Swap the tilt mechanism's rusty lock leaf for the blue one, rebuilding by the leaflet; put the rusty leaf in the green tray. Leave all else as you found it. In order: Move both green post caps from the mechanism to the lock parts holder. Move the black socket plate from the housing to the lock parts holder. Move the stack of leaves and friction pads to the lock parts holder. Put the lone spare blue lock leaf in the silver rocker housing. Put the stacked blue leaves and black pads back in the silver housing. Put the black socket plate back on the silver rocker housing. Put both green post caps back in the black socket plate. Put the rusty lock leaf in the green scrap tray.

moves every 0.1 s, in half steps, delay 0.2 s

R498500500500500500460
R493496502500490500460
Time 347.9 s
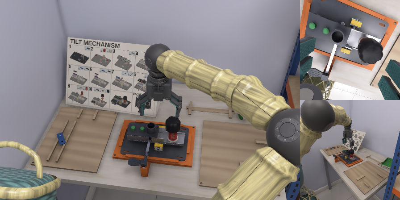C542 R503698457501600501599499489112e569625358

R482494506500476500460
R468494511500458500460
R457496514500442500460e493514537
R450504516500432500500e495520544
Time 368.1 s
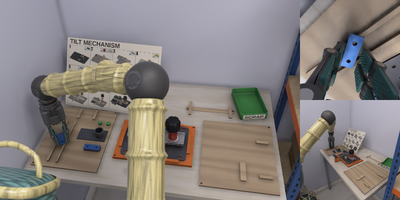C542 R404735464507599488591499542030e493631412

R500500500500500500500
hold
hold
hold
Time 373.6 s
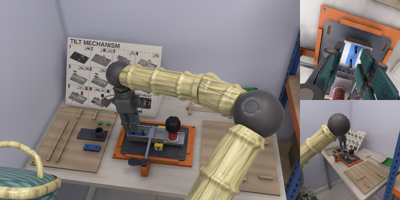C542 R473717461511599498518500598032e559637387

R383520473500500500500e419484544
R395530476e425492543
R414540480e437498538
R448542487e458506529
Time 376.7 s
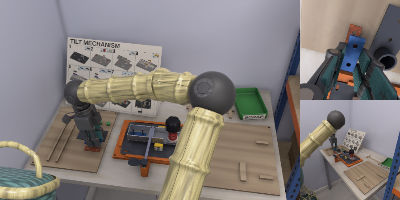C542 R441726454512599498518500598024e536633401

R621476528e579518456
R613490526500498498500e571524462
R603502524
R576512519
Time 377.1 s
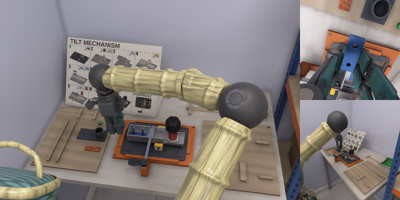C542 R465716459511599498519500598024e553635391

R545516511
R519512505
hold
R500500500500500500500
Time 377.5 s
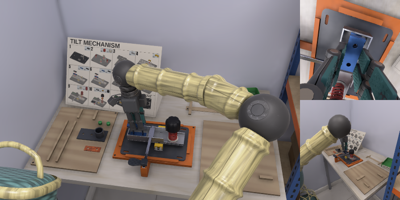C542 R482718463512599498518500598024e563639385

hold
hold
hold
R498502500
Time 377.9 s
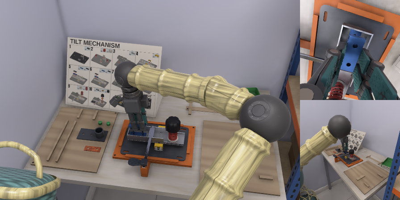C542 R483719464512599498518500598024e563639385

R498506500500500502500
R500510500501500504500
R500510498
R500510498
R498510500
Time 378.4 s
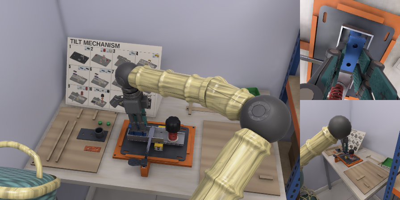C542 R483720464511599498518500598024e564640385

R498510501e502508507
R500510500e502510507
R500510500
R500510500
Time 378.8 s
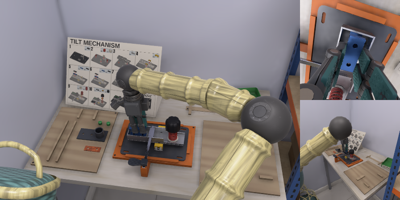C542 R483723464510599498518500598024e564641386

R498508500
R498510500
R500510500
R500510500
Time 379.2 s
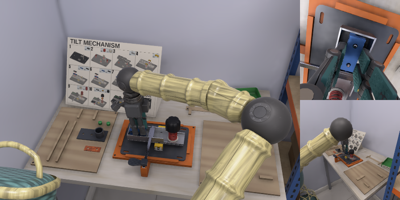C542 R483725464510599498518500598024e565642387

R500510500500500500510
R498506500500500500503
hold
R500500500
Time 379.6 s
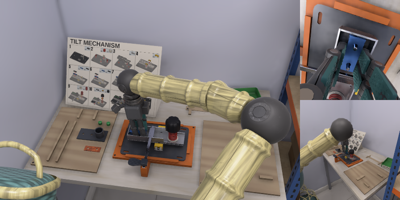C542 R483727464510599498518500598027e565643387

hold
hold
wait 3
R498468500
R491440502e492482490
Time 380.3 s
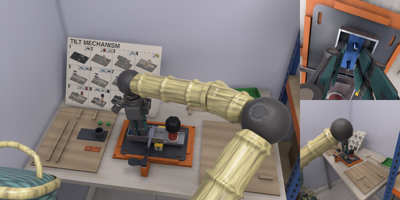C542 R483727464510599498518500598027e565643387

R459442506e473480508
R420464513501500504540e449480530
R388484519500500506540e430480548
R373496522500500506540e417486560
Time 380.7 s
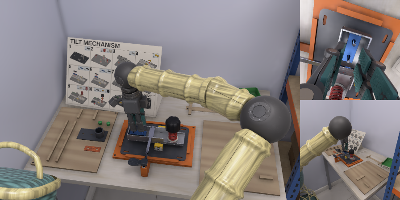C542 R480718464510600499518500598027e562640387

R369512523500500506540e412494562
R369526523502500507540e413504561
R382538520502500507532e422512557
R401550516502500509500e433518551
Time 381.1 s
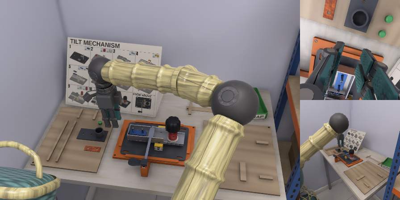C542 R454717468506600498518501598041e545636399

R435552511e460520537
R470544505
R491526502
R498508500501500502500
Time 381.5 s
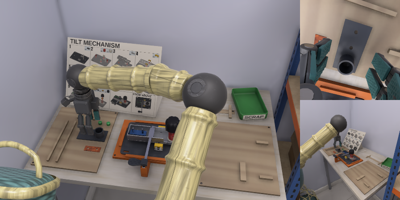C542 R433727472502600499518501598073e530639409

hold
hold
R500518500
R500534502500502502500
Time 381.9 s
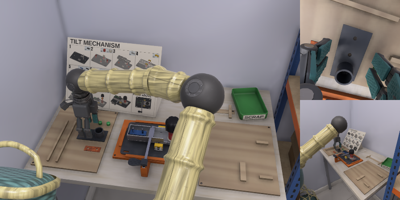C542 R431730472501600500518500598073e529641410

R500536502
R500528500
R500518498e502510507
R500510500e503508505
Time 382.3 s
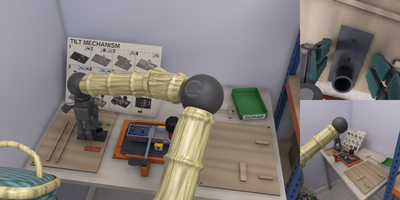C542 R432735472500600500518501598073e529643412

Re501504502
hold
R500500498500500498460
R500500500500500500460
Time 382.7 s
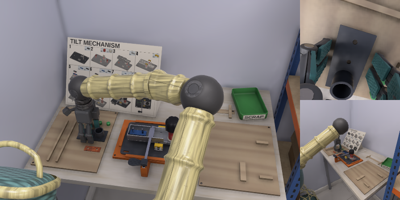C542 R432738472500600500518500598073e530644413

R498500500500500500460
R498502500500500500490
R500502500500500500490
R500502500500500500490
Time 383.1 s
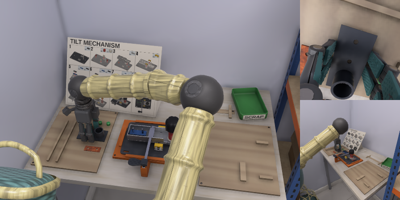C542 R432738472500600500518500598058e529644413

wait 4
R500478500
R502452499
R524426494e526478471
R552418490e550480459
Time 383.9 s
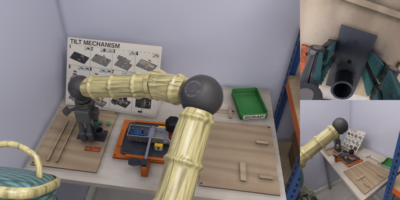C542 R432737472500600500518500598058e529643412

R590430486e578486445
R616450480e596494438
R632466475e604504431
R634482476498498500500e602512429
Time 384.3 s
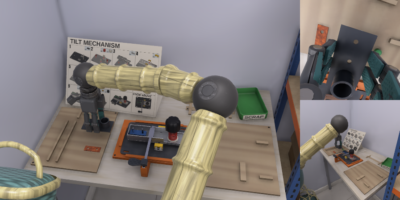C542 R439723471500600500518500598058e540639404

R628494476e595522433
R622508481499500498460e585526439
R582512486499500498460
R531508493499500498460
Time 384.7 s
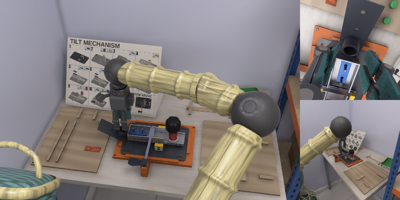C542 R470717466499600500518500598048e562641389

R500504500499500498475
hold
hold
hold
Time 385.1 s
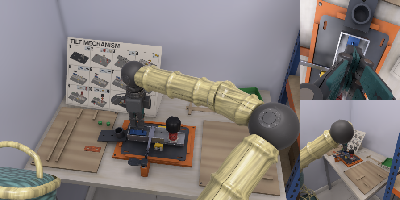C542 R481718464500600499518501598000e569644384

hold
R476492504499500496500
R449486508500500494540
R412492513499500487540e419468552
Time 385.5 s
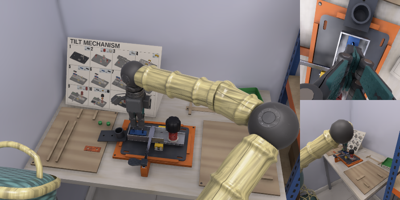C542 R481719464500600499518501598000e569644384

R393506516498500485540e394470568
R394530519498498485540e390478569
R411544517499498487528e402490560
R444544509501500490500e433502543
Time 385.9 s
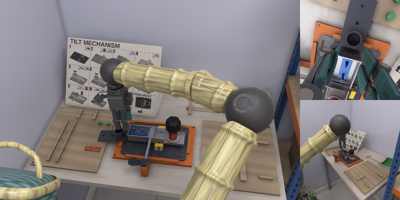C542 R468717466506600499518500598040e552638394

R474538504500500494500
R494524500
hold
hold
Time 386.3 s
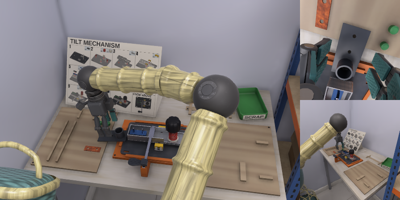C542 R451727469516599497517500598073e537637404

hold
R503522497501500502500
R507542496503500503500
R507544498503500503500
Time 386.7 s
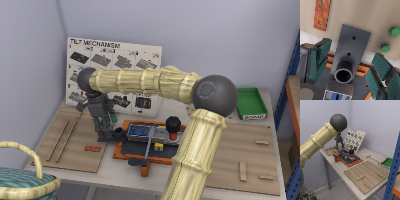C542 R451728469516599497517500599073e536637404

R504530499
R502516499
R502508500e505508503
Re505506503
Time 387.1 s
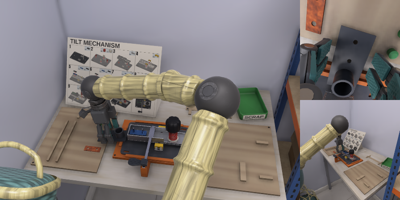C542 R452736468514599499517499599073e538640405

hold
hold
R498500500500500500460
R500500500500500500460
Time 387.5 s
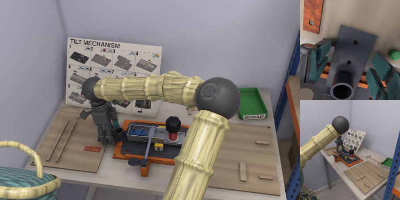C542 R453737468514599499517499599073e539641406

R500500500500500500460
R500498500500500500490
R500498500500500500490
R500498500500500500490
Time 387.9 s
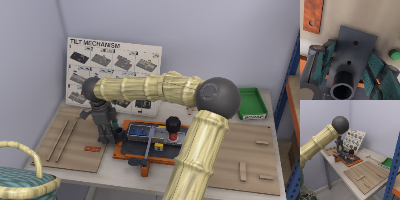C542 R453737468514599499517499599058e539641406

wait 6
R498498500
hold
hold
hold
R500476500
R500454500
R499440498e502480482
R503438497e507484481
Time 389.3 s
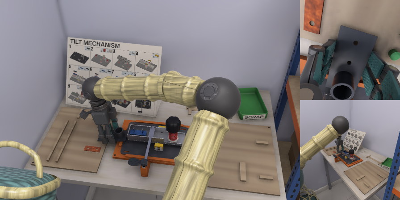C542 R453735468514599499517499599058e539640405

R524442496501500502500
R551448492500500506500
R582462486501500511500e585510447
R601478482501500513500e604526440
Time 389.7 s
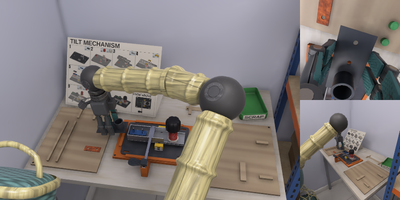C542 R455723468513599499517498599058e542636400

R603494483499502512500e600532440
R588502485499502510500e581532448
R560510490500500506500
R534514494
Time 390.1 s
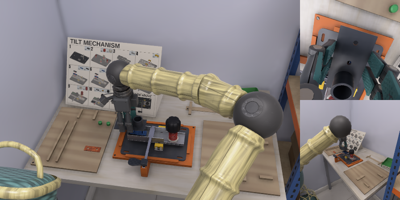C542 R475718465504600500518499598058e562640388

R515508500500500500500
hold
hold
R499498498
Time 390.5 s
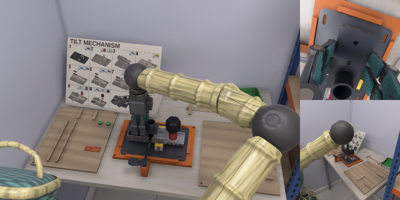C542 R484721463500600500518500598058e571645382

R499502498
R500506500
R500508500
R498508500
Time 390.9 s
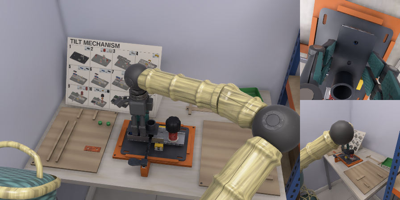C542 R484721463500600500518500598058e571645382

R499508498
R499508498
R500510500
R500510500500500500515
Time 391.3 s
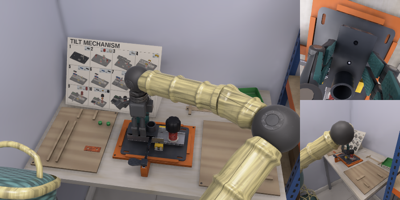C542 R484723463500600500518500598058e571645383

R498506500
hold
hold
hold
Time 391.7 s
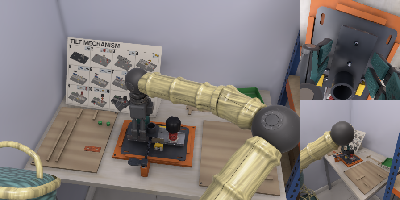C542 R484725463500600500518500598073e571646383

hold
R500484500
R495468503e496496499
R469464517
R439472536498500500460
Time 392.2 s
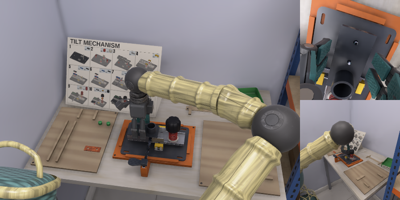C542 R484723463500600500518500598073e571645383

R413484552498500500460e424482563
R399496559500500500460e414490571
R396508562502500500469e407496574
R396518560e408504572
